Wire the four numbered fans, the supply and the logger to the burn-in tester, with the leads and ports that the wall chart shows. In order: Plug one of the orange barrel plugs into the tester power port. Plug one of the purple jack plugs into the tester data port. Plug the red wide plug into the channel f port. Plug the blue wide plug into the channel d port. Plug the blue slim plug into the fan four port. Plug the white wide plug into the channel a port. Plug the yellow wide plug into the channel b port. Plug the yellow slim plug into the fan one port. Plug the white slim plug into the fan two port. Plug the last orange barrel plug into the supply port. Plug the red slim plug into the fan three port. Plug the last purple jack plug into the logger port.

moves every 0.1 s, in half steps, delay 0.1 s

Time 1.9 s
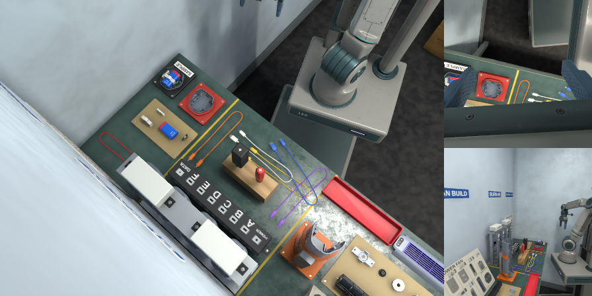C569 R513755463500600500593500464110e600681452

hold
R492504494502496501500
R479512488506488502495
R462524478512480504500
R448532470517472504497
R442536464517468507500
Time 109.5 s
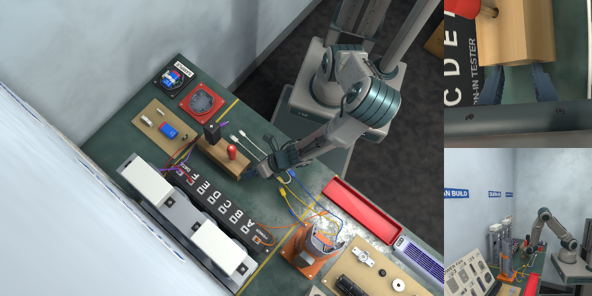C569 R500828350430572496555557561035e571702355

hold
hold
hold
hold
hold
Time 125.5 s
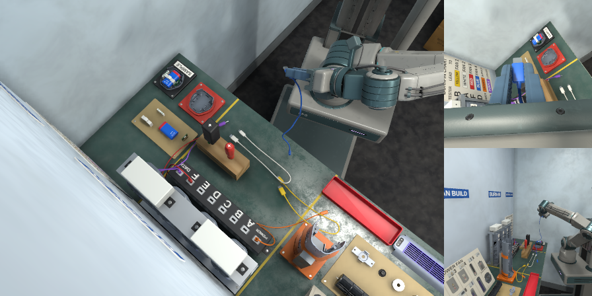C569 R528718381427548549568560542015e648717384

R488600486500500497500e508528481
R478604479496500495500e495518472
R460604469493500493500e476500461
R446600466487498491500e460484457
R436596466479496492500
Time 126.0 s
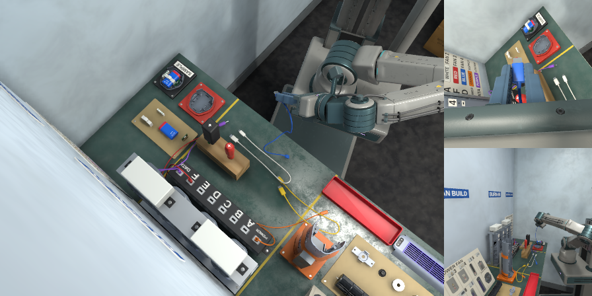C569 R519746375430555546571559539015e645720375

R430588470470496494500
R434568475462496495500
R437550478458498497500
R443538474457500499500
R447534465457502499500
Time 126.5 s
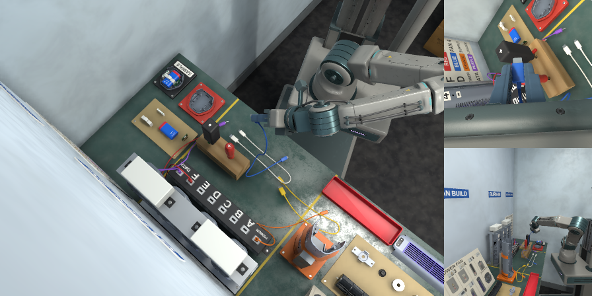C569 R504761368431568525573566519015e630707372

R449536454456504496500
R454538448459506493500
R456540441458508490500
R459540441459508488500
R462540443459510488500e418458505
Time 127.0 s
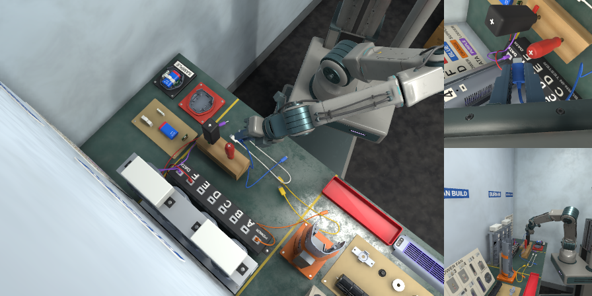C569 R493772355438578504578562491015e611695372

R463538444459510488500e417464507
R466538444460512487500e415466513
R469536446462512485500e412466521
R473536451462514485500
R477534457462514485500
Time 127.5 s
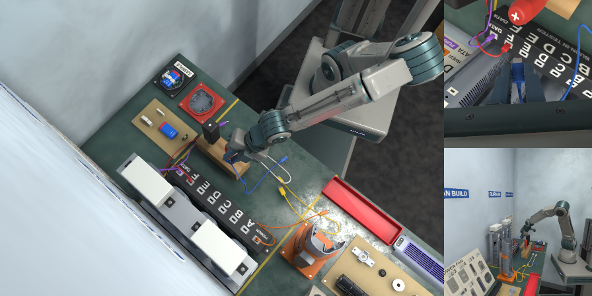C569 R486781344446583487581547466015e590688374

R477534459463516483500
R479534461463516483500
R481534462464516484500
R481532464464516484500e414490532
R480530466464514484500e419498524
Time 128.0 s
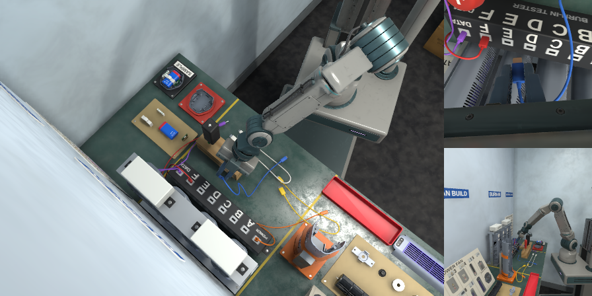C569 R481792334455583467579519442015e569684381

R480534466466514486500e427508509
R475542463471512489500e442524478
R470552459476510493500
R471552462485506497500
R477544474494502498500
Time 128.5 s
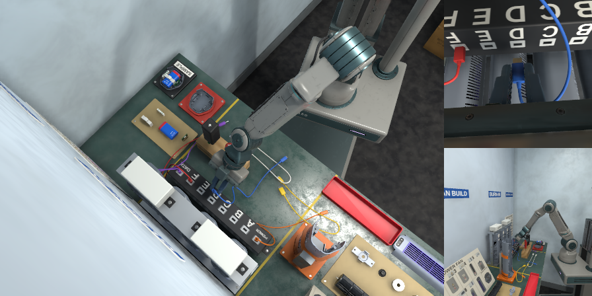C569 R475803326458579455574501433015e555691374

R486524488
R493510495
hold
hold
hold
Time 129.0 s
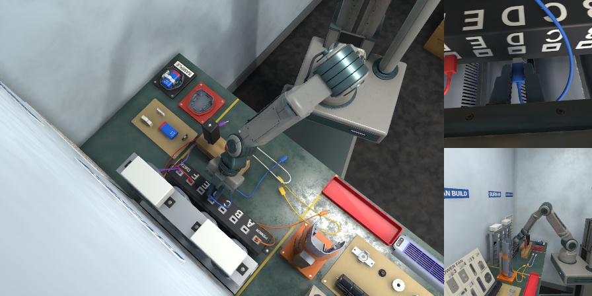C569 R473806324458579455574501433015e553694370

hold
hold
hold
hold
hold
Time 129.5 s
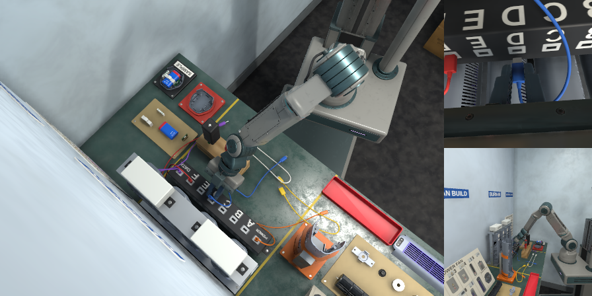C569 R473806324458579455574501433015e553694370

hold
hold
hold
hold
hold
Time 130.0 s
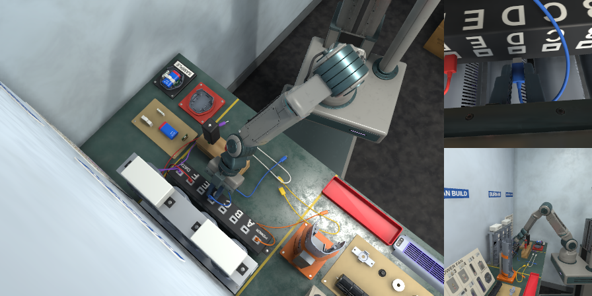C569 R473806324458579455574501433015e553693370

hold
hold
hold
hold
hold
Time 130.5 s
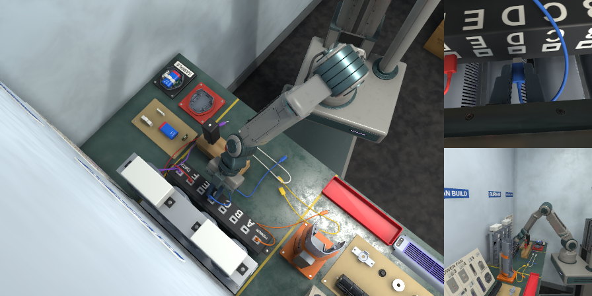C569 R473806324458579455574501433015e553693370

hold
hold
hold
hold
hold
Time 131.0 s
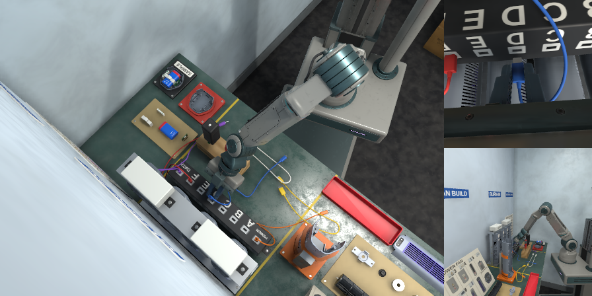C569 R473806324458579455574501433015e553693370

hold
hold
hold
hold
hold
